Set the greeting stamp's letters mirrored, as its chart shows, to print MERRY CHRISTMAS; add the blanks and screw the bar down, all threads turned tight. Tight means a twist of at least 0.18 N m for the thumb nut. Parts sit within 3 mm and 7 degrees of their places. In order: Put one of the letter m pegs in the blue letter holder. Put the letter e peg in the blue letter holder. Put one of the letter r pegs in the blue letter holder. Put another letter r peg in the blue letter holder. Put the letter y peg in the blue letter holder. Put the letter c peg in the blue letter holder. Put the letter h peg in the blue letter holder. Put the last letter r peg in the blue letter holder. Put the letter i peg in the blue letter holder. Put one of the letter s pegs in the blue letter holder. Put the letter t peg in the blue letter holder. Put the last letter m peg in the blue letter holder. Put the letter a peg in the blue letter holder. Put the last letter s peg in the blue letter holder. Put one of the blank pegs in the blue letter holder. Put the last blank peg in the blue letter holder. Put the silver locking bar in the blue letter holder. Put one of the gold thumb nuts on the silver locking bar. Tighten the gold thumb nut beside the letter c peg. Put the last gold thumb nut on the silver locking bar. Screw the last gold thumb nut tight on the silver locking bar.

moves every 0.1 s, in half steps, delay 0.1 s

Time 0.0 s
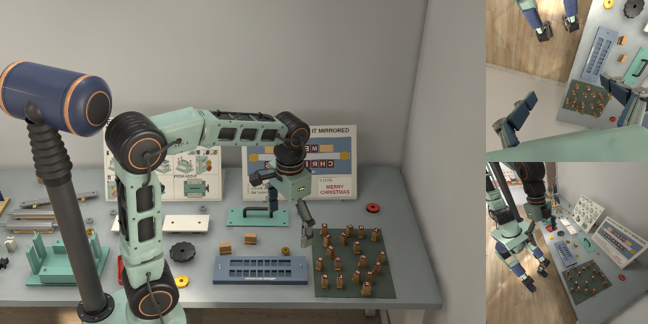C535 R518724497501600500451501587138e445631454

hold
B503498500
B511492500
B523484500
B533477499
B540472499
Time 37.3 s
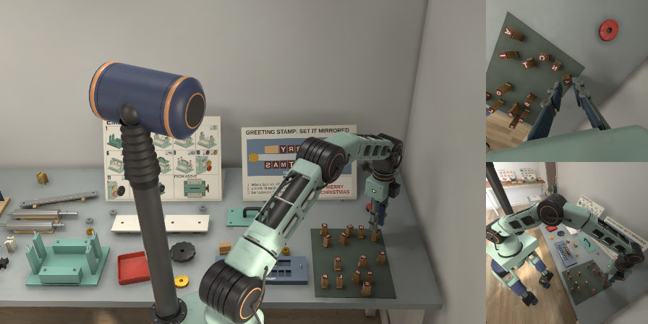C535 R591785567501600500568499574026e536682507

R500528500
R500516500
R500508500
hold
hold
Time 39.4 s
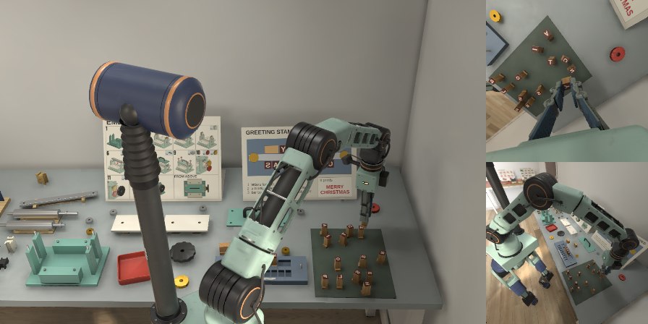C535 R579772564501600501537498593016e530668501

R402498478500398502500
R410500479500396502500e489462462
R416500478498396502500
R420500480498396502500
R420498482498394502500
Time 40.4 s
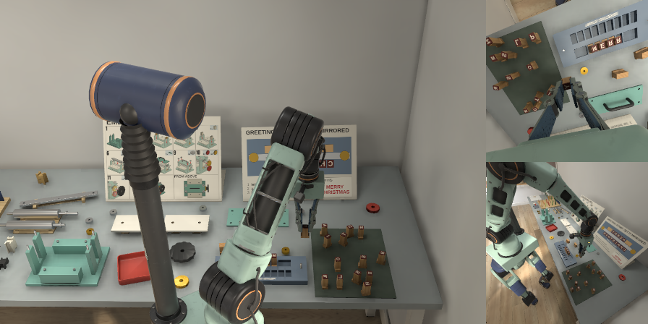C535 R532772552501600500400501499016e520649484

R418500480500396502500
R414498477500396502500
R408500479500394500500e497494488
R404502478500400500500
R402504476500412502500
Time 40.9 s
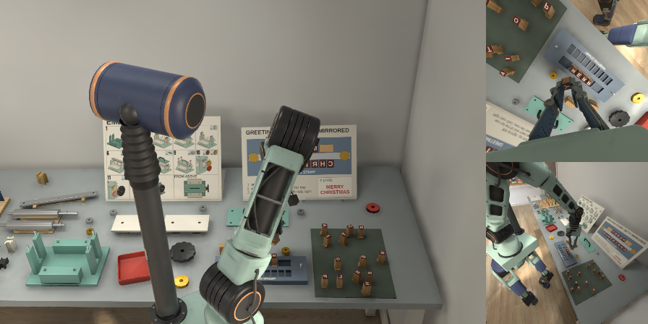C535 R508772547501600501446501416016e518646480

R410510479500428502500
R424518481500446500500
R447534487500466502500
R474552495500484502500
R492558499
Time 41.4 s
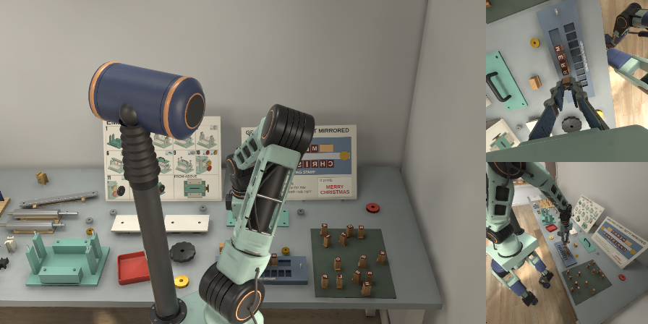C535 R489778542501600501495501400016e515646483

R500542500500500500500
R500524498
hold
hold
hold
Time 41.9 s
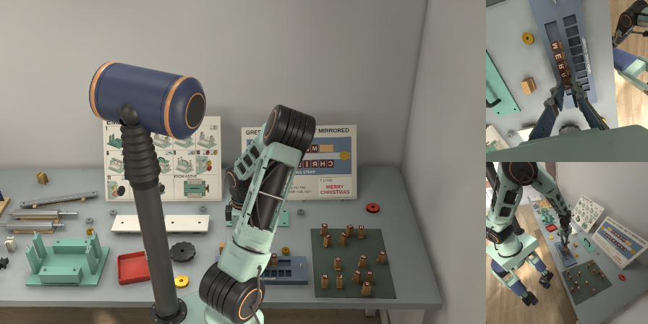C535 R488786542500600501496501400016e516650490

hold
hold
R502500502
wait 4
R502504500
R502508500
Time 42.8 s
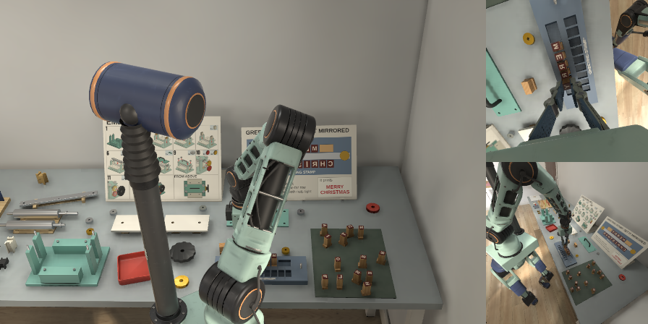C535 R489786542500600501496501400016e516651490

R500510500
R500512500
R500512500
R502512500
R502510502
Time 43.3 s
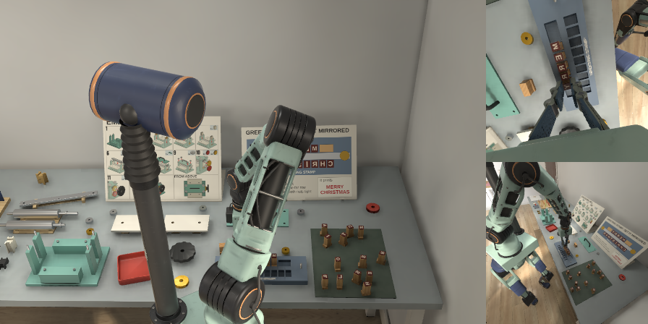C535 R489788542500600501496501400016e517652492

R500506502
hold
hold
R502500502500500500510
R502500502500500500509
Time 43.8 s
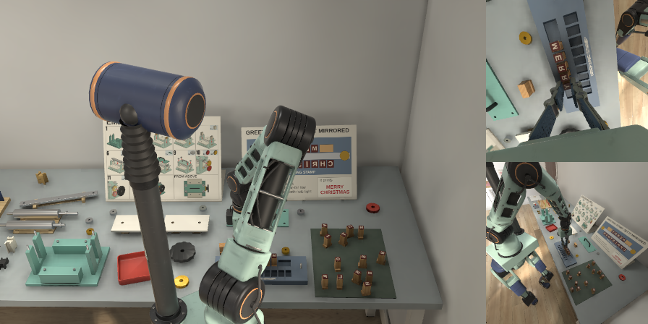C535 R489790542500600500496500400016e517653493

hold
R498500498
R498496498
R500484500
R504468500
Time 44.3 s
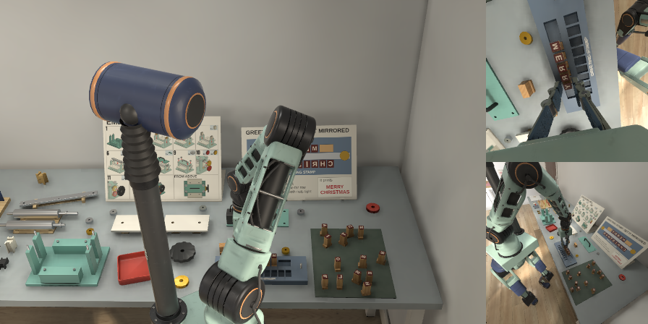C535 R489790542500600500496500400026e517653493

R513456506502504500500
R527452509500508500500
R560464521500518500500
R591478533500528500500
R608490539500538502500
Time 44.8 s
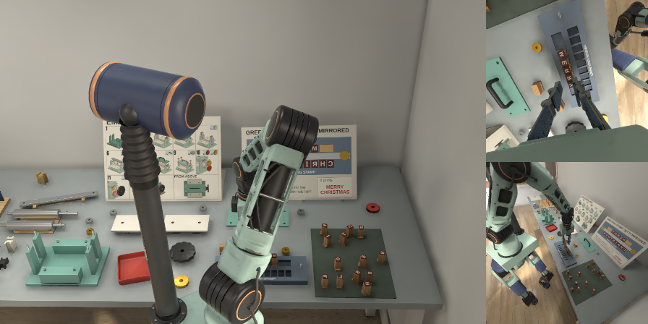C535 R493780544501600501492501400026e518648485

R612498540500546500500
R616500540500554500500
R614500540500556500500
R614502540500556498500
R614502542500558498500
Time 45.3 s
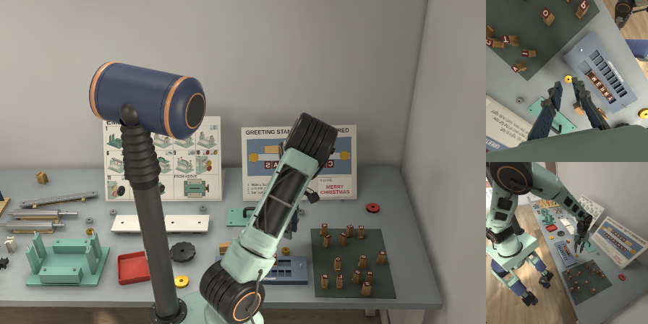C535 R526778556500600501448500415026e528654486

R612500540500556498500
R616500540500554498500
R610504540500546498500
R604508537500538498500e535556526
R583514530502526498500
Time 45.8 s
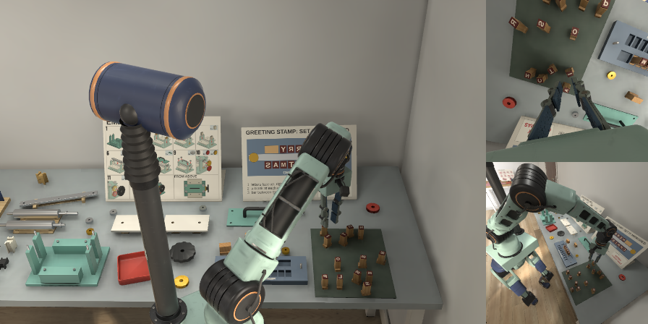C535 R557778567500600500413500451026e536666492

R566518524502518498500
R538520515500510498500
R517518506500504498500
R504512502
R500502502
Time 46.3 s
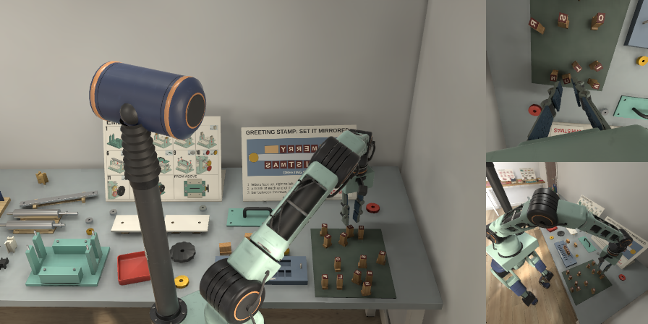C535 R572783572500600500406500466026e542677497

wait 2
R500500500
hold
R498502502
R496506503500502500500
R496514503
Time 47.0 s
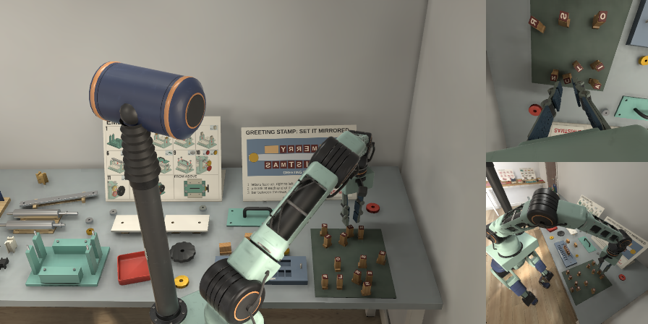C535 R572783572501600500406501465026e542677498

R498522502
R500528500
R500528498
R500522498
R500514500
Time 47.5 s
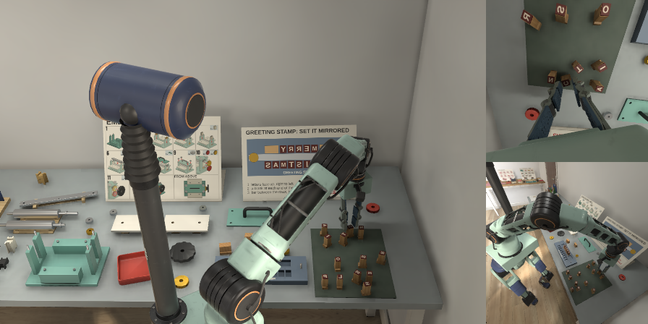C535 R571789573500600500406500466026e543680499

R500508500
R500504500
hold
hold
R500500500500500500483
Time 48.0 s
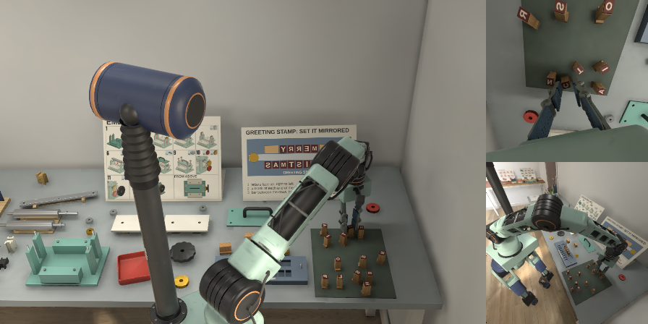C535 R571791573501600500406501466026e543681499

hold
hold
hold
hold
hold
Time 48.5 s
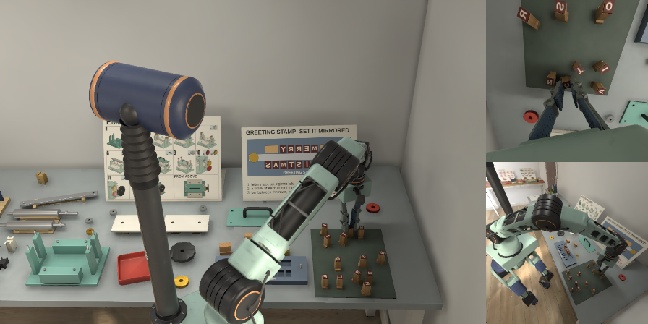C535 R571791573501600500406501466017e543681499

hold
R500490500
R500474500
R500452500
R500430500500502500500
R487428488500512500500
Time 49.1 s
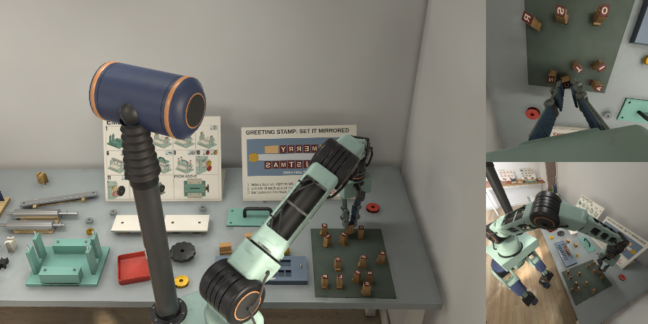C535 R571786573501600500406501466017e542678498

R467442474500528500500
R447464457498548500500
R429478441498572502500
R419490434498588502500
R421496434500594502500
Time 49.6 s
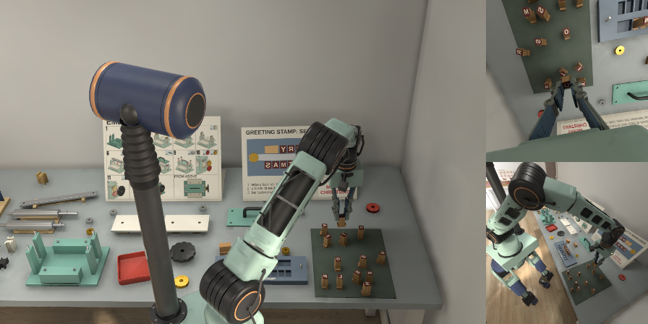C535 R561772564501600501400501502017e533661491

R425500438500598502500
R427500439498600502500
R427498439498598502500
R423500436498600502500
R427502439498588502500
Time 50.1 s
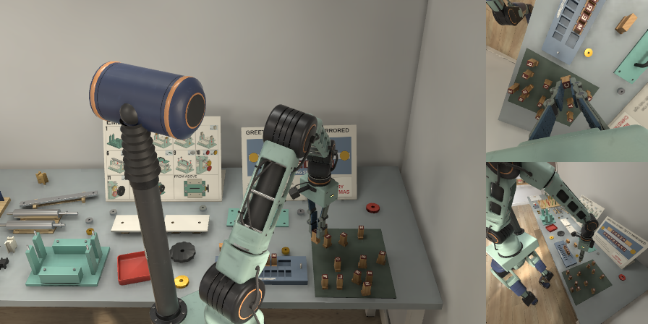C535 R540772547501600501440500580017e515646483

R429506441500576500500
R438512448500558500500
R451520458498540502500
R469536474498524502500
R487554488
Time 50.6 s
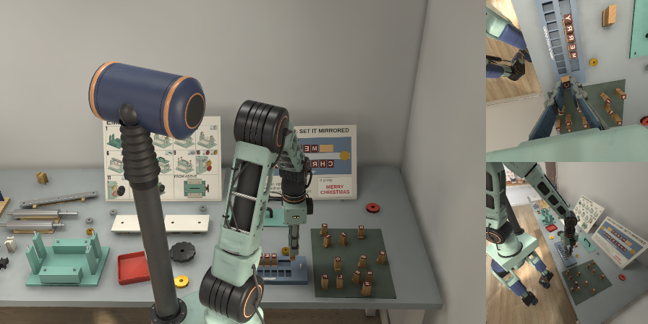C535 R522775532501600501499499600017e502639477

R496554498
R500538500500500500500
R500520500
hold
R500502500
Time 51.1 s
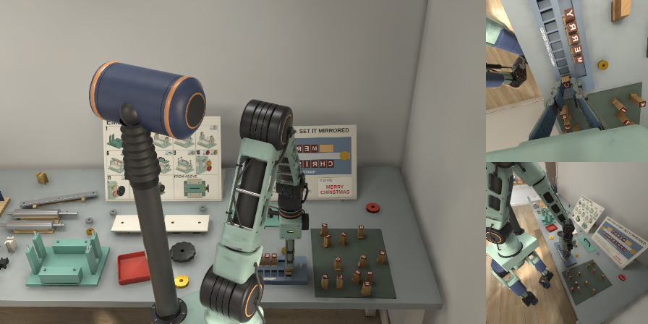C535 R521786531500600500504500600017e504643484

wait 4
R500502500
R500506500
R500510500
R500512500
R500512500
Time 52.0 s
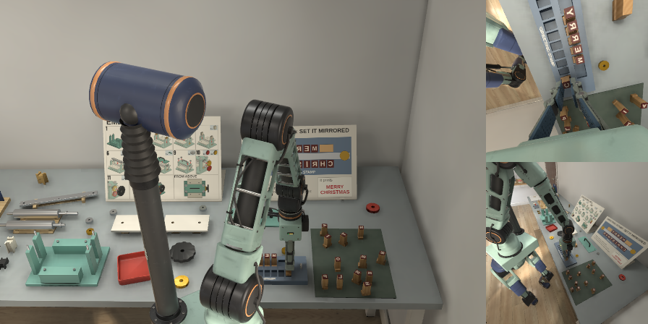C535 R521787531500600500504500600017e505643485

R500510498e510504503
R500510498
R500508498
hold
hold
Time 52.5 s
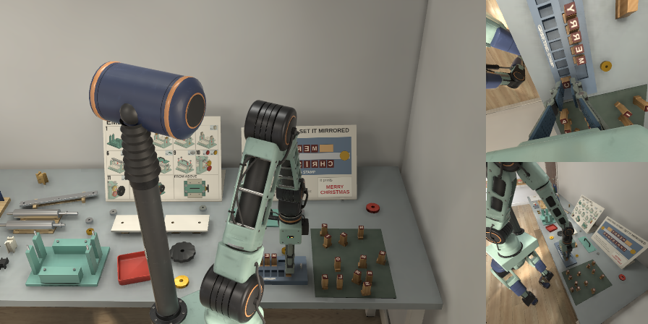C535 R521790530501600501503499600017e507645487

hold
R500500500500500500510
R500500500500500500509
hold
hold
hold
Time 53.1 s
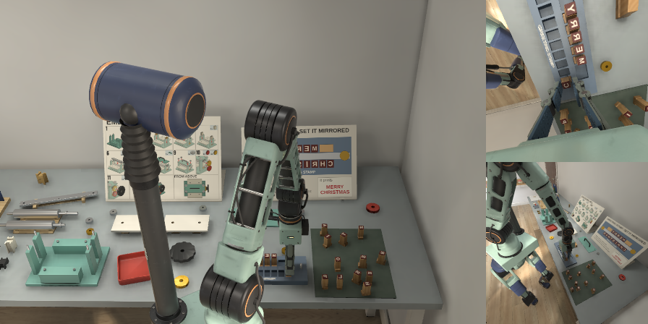C535 R521790530500600501503499600026e507645486

R500490500
R500474500
R508460497500506500500
R519452494500512500500
R544460485500526500500
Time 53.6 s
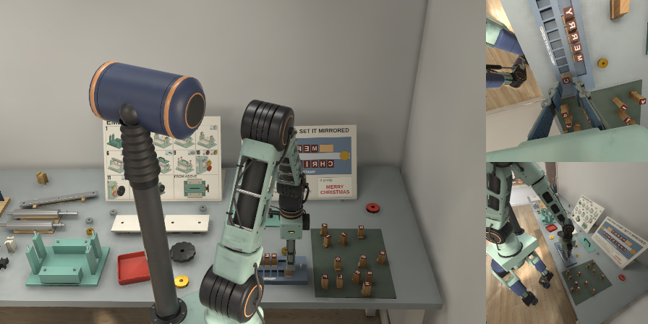C535 R522784530501600501507499600026e505642483

R573472477500546500500
R597486468500568502500
R605494465500584502500
R609500463498594500500
R607500463498596498500
